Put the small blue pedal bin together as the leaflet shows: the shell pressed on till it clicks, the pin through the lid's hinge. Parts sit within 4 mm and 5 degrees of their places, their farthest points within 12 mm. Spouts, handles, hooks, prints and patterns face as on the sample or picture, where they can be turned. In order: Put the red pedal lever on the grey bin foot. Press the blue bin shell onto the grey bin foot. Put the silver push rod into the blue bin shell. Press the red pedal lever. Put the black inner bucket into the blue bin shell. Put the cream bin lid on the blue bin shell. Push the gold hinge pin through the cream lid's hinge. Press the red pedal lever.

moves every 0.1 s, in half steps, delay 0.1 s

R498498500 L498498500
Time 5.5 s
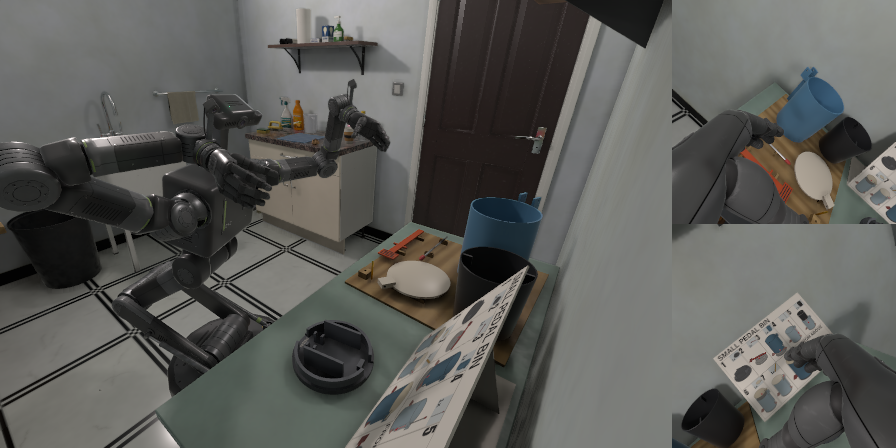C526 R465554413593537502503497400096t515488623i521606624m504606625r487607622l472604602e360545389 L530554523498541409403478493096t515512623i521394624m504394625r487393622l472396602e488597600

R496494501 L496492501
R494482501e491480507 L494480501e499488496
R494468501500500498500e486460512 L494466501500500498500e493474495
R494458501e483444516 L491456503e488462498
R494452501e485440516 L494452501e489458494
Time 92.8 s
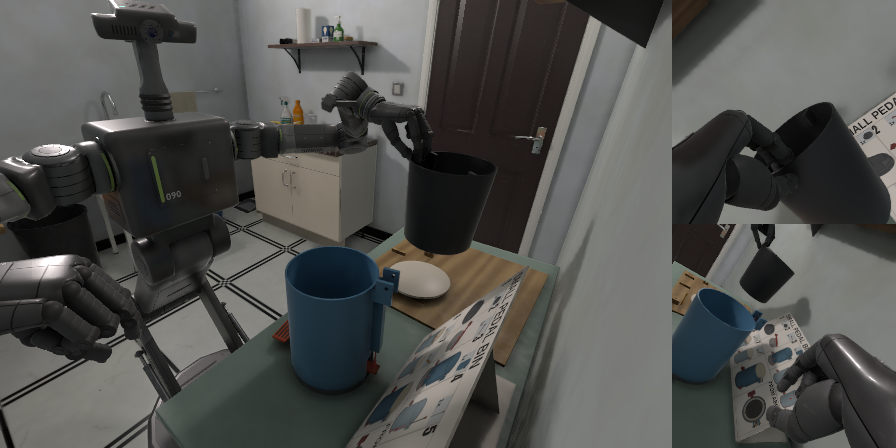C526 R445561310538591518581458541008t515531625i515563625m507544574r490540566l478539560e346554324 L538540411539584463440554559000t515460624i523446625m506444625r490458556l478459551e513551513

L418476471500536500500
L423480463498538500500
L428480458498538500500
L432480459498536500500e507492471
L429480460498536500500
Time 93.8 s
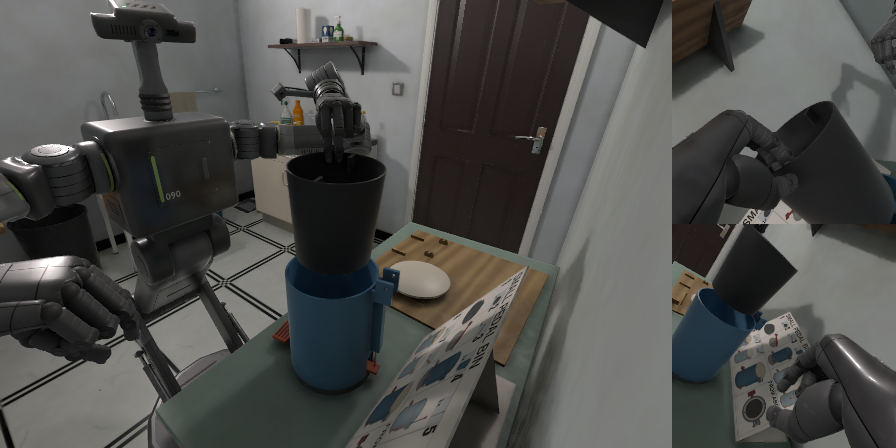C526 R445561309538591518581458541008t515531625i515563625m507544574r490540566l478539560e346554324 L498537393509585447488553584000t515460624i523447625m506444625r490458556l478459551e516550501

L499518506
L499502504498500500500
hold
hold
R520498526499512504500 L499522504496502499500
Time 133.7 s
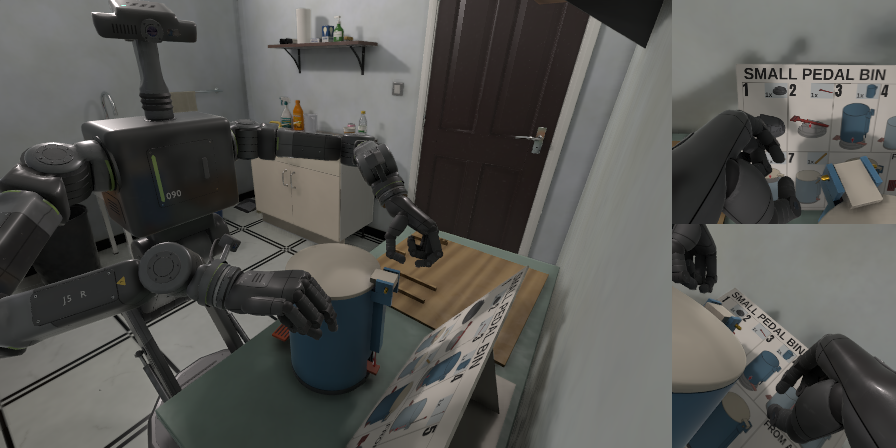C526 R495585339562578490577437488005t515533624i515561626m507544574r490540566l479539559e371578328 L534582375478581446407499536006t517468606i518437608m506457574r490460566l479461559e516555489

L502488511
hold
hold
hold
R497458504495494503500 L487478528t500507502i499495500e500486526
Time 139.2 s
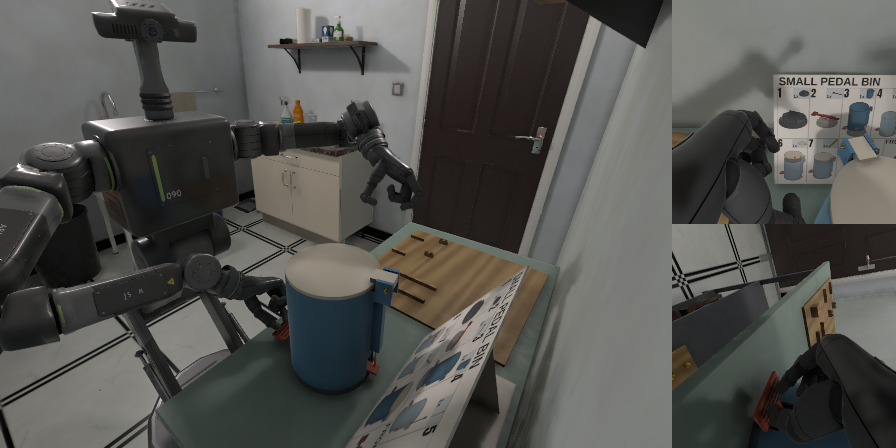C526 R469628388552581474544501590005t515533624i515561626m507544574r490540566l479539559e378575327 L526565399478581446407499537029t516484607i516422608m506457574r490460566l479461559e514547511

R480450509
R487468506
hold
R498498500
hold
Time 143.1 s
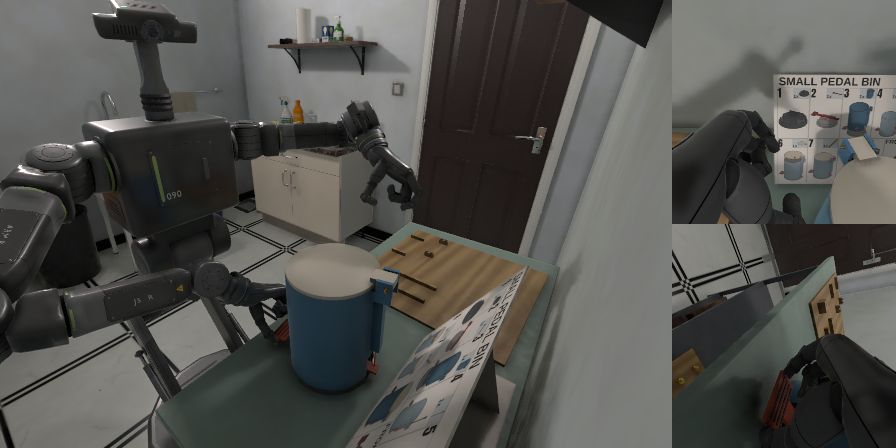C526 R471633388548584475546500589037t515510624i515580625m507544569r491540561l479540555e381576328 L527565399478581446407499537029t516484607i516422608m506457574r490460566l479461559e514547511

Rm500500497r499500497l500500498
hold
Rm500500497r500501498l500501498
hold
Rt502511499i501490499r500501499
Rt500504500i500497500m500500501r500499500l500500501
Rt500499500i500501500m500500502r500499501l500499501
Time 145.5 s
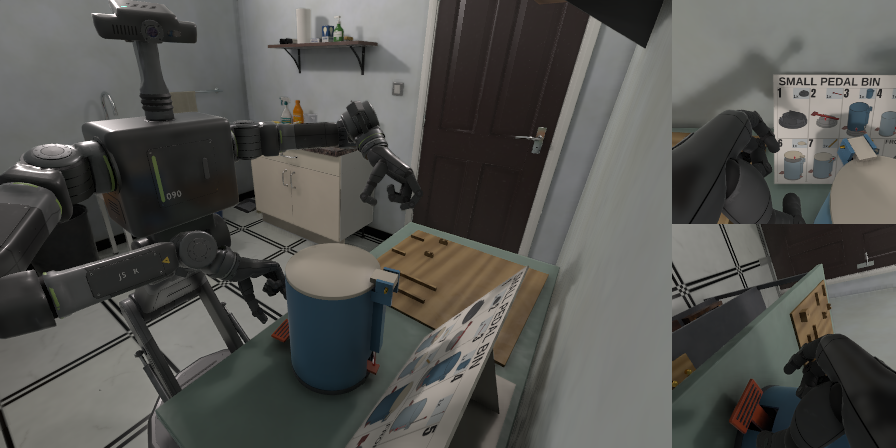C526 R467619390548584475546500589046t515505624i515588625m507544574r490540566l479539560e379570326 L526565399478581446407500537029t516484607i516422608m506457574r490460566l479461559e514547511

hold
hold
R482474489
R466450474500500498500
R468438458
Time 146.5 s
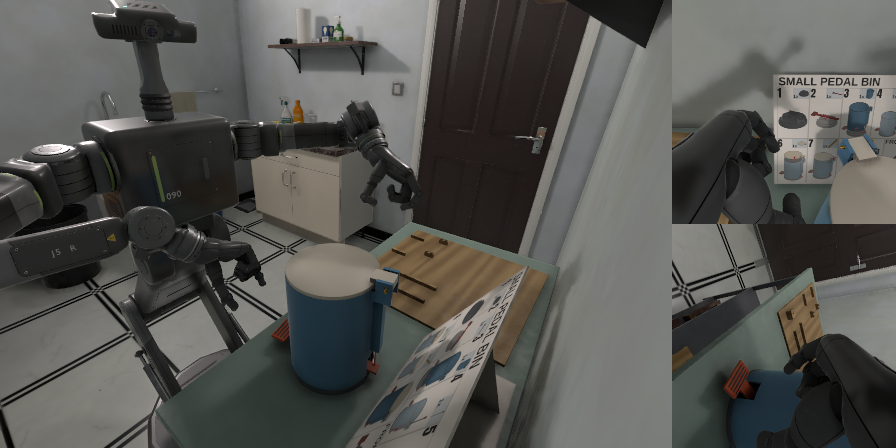C526 R455602381549583475546500589046t515505624i515588625m507544574r490540566l479539560e363557322 L526565399478581446407500537029t516484607i516422608m506457574r490460566l479461559e514547511

hold
hold
hold
hold
hold
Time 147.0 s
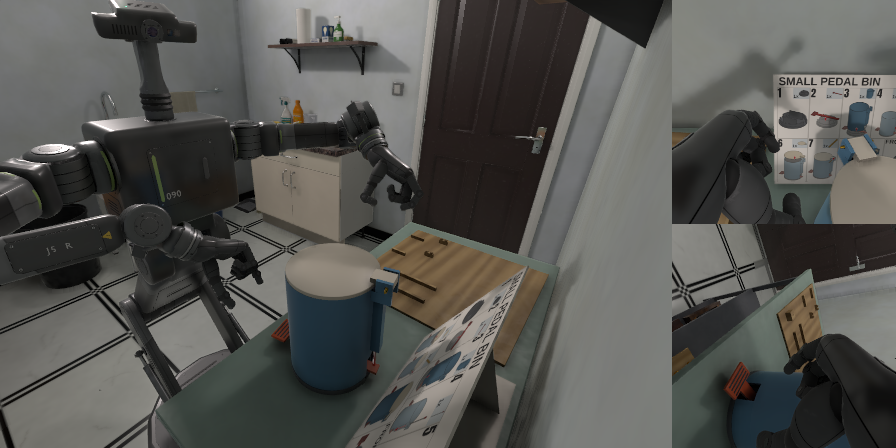C526 R454602382549584475546500589046t515505624i515588625m507544574r490540566l479539560e362556322 L526565399478581446407499537029t516484607i516422608m506457574r490460566l479461559e514547511

hold
hold
hold
hold
hold
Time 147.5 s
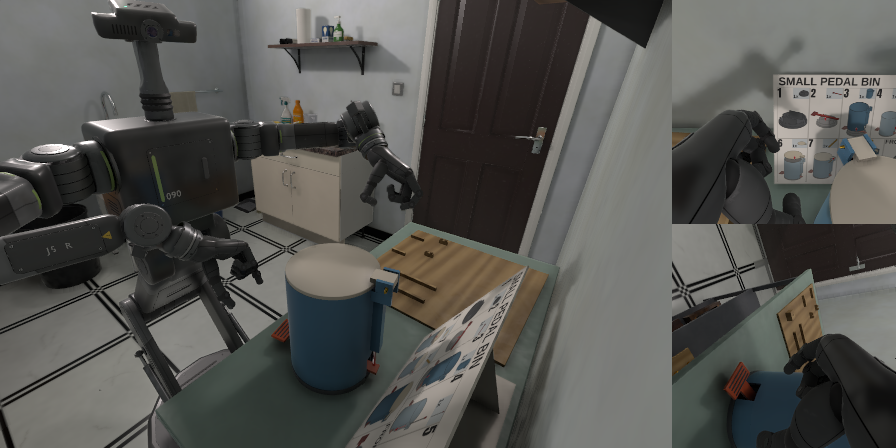C526 R454602382549584475546500589046t515505624i515588625m507544574r490540566l479539560e362556322 L526565399478581446407500537029t516484607i516422608m506457574r490460566l479461559e514547511

done
